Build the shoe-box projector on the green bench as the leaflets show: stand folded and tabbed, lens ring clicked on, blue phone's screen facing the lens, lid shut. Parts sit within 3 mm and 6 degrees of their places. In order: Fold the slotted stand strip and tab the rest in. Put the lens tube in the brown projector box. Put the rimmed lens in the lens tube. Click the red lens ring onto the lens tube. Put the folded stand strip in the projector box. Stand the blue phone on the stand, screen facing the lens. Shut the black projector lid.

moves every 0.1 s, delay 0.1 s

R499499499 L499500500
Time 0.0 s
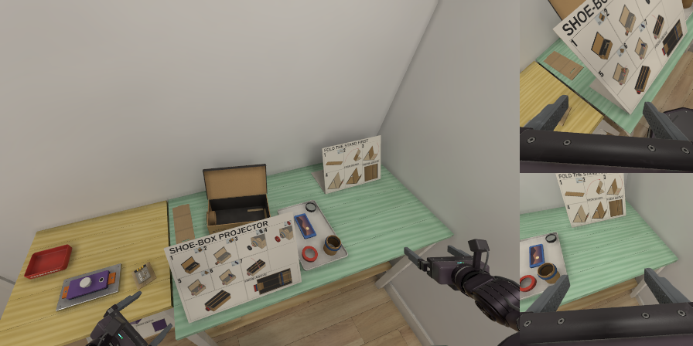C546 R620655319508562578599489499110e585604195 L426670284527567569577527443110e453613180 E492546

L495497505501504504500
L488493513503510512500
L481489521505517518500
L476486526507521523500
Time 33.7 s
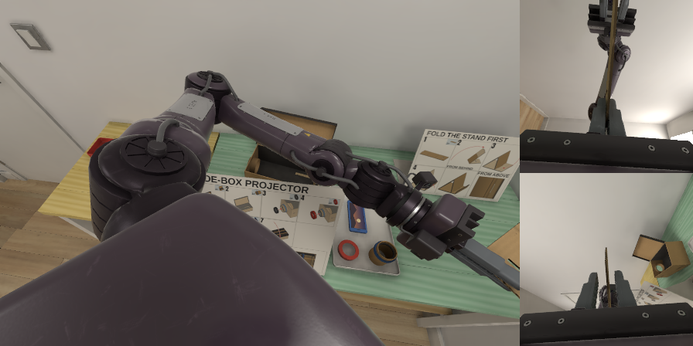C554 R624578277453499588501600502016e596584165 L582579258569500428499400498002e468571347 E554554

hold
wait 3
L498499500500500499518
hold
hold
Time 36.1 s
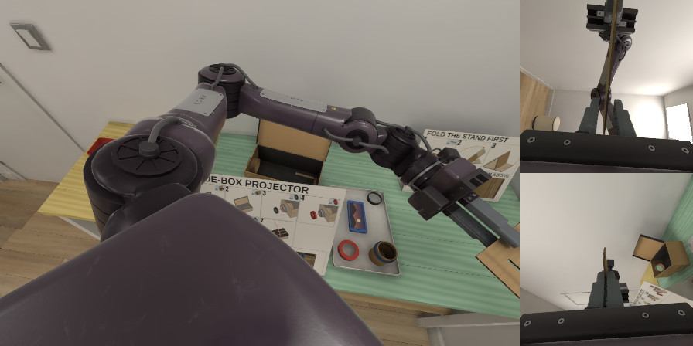C554 R624578277453499588501600502002e596584165 L587579270547501412498400499020e476567348 E554554

hold
hold
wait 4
L498498500
hold
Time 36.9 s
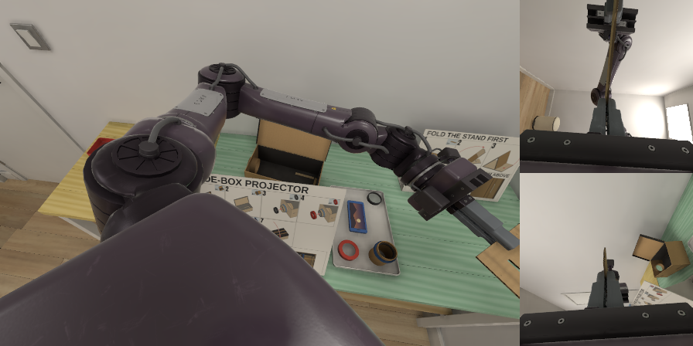C554 R624578277453499588501600502002e596584165 L587579270547501412499400498002e476567348 E554554

hold
hold
R498499500495500508500 L498500500505500491500
R498498499491500517500 L499500500510500482500
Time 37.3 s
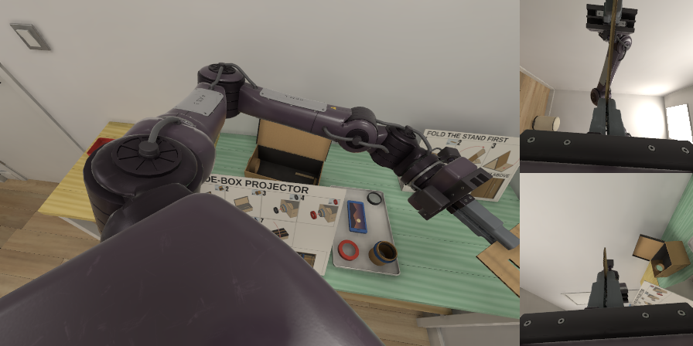C554 R624578277453499588501600502002e596584165 L587579270547501412499400498002e476567348 E554554

R497498499488500522500 L500501500512500477500e505493501
R497498499487500525500 L501501501514500474500
R495498498486500527500 L501501502515500472500
R494498497484500529500e497505502 L502500502516500470500
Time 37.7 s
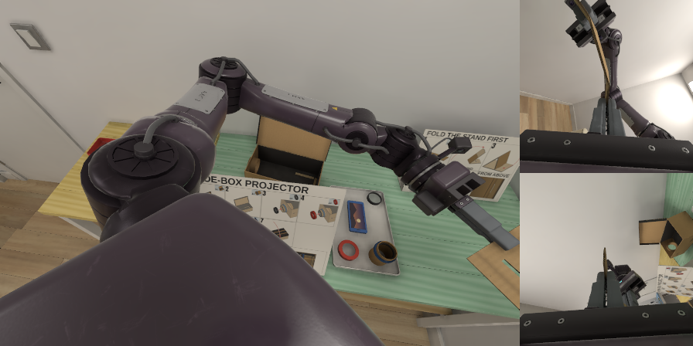C554 R623578277453499588465592483002e595586167 L588579271547501412461410478002e477564348 E554554

R493498497483500531500e498504501 L504500502517500468500
R492498496483500532500e498502497 L505501503518500467500
R491498496483500532500e497504497 L506501504518500467500
R490498495482500533500e497504497 L507500504518500466500
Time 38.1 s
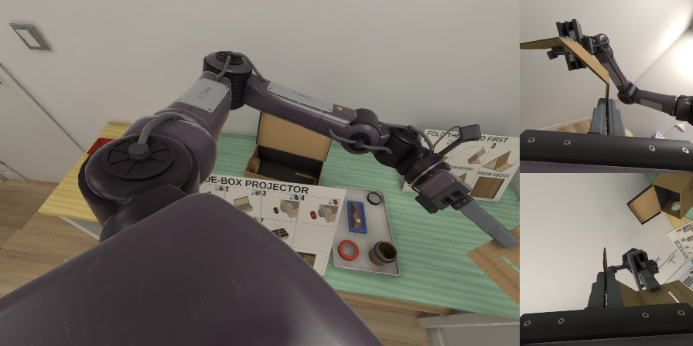C554 R621577275454499589432564465002e593588166 L590580272547501412429441462002e479562348 E554554

R489499495482499533500e497503497 L508500504518500466500
R489498495483499532500 L508500504518500467500
R489499495484499531500e496505498 L507500504517500468500
R490499495484499530500e497502496 L507499504517499469500
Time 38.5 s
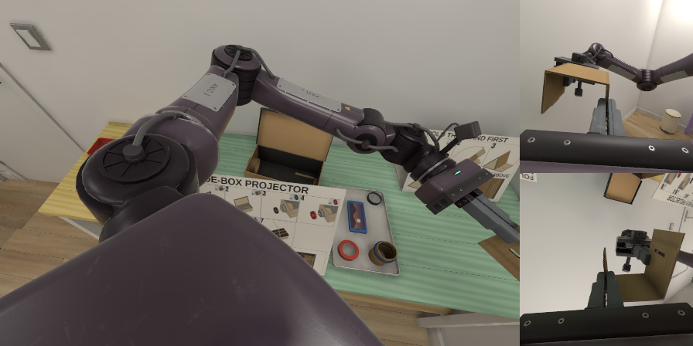C554 R616577273454499589411506454002e591592164 L594580274546500411411503454002e483558348 E554554

R490499495485499527500 L507499504516499472500
R491499496486499525500e497503498 L506499504514500474500
R492499497487499523500e499499496 L505500504513500476500
R493499497489499519500e499500498 L503499503511499480500
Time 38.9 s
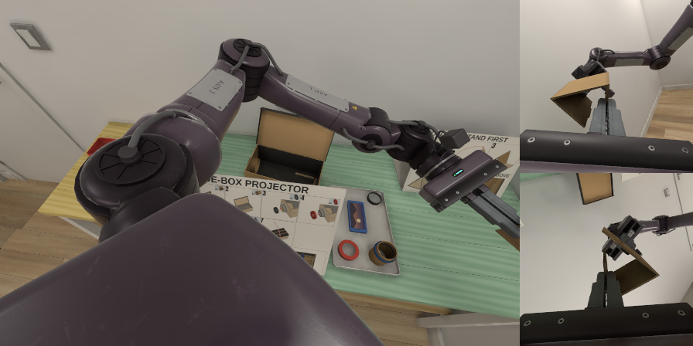C554 R613577271454499589419460457002e588593162 L597580276546500411423549460002e487556348 E554554

R495499498494499511500e500500501 L501499501507499489500
hold
R498500499499500501500
R498500499499500500500 L499500501500500500500
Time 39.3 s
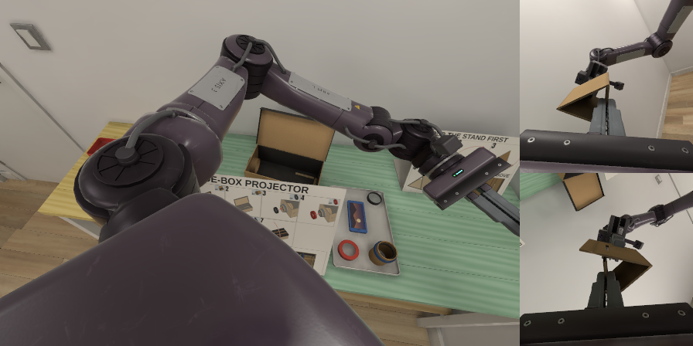C554 R612577271453498588426446460002e588594161 L598580276547501412431563464002e488554347 E554554

L499500501
hold
hold
R498498499499499501500
R497498499498499502500
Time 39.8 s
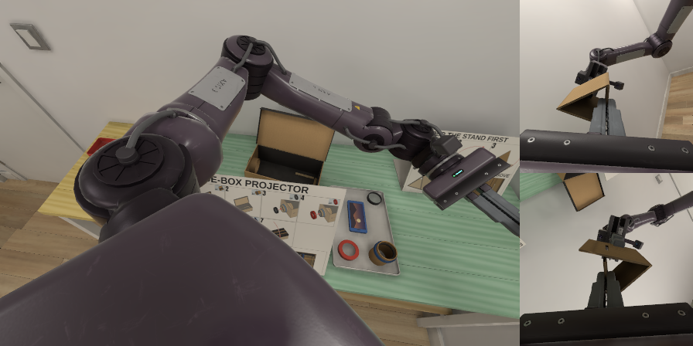C554 R612577271454499589426445461002e587594160 L598580276546501411431563464002e489554347 E554554

R497500499497500504500
R497502499496500506500
R497503499496499507500
R497503499496499506500
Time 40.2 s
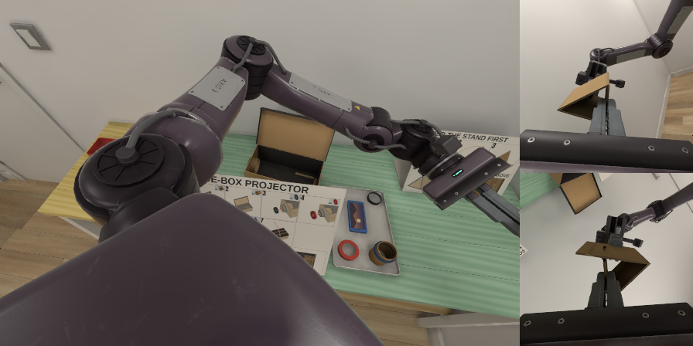C554 R612577271454499589431438463002e587594161 L598580276546501411431563464002e489554347 E554554

R497503499497500505500
R497502499497500504500
R497501499498499503500
hold
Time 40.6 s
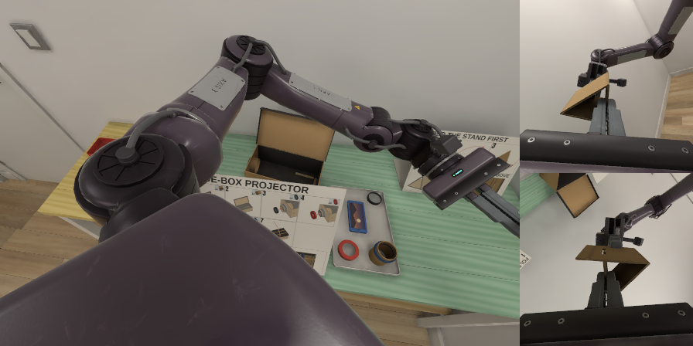C554 R611578271454499589435432465002e586596161 L598580276546501411431563464002e488554347 E554554

R498499499500499499500
R498498499501500497500
hold
hold
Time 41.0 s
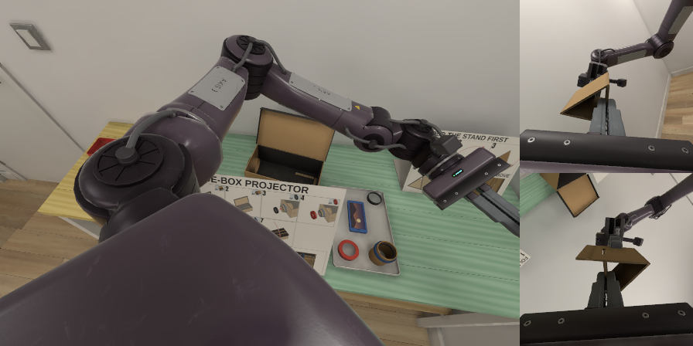C554 R611578270454498589434433465002e586595161 L598580276546501411431563465002e488554347 E554554

hold
L499499500500499500514
hold
R498499500
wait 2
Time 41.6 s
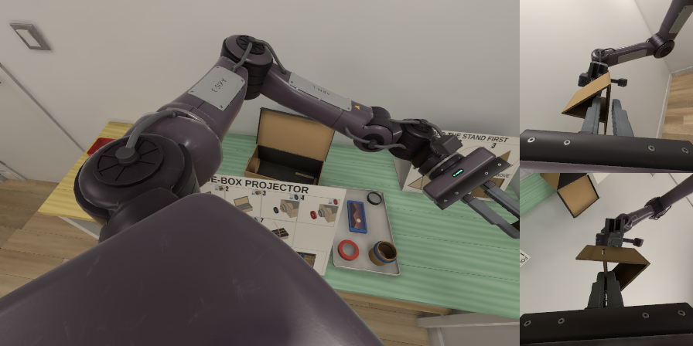C554 R611578270453499588434433464002e586595161 L599580277547501412431563464016e488554347 E554554

hold
L495500506499500501500
L490501517498500503500
L490503520494500511484
L495506515488500523500
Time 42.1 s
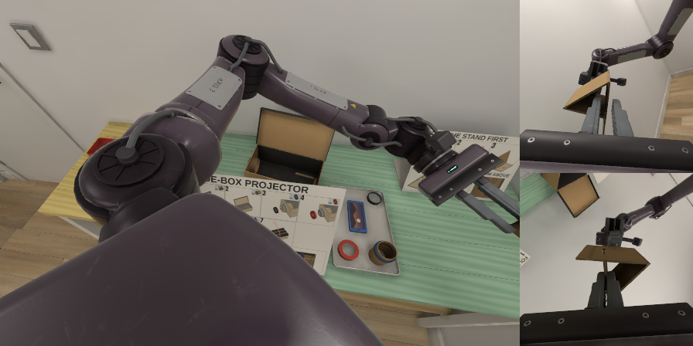C554 R611578271453499588434433464002e586595161 L597580280547501412430561463016e486554348 E554554

L499508508484500530500
L501508504483500533500
L501507501482500533500
L501506500482500533500
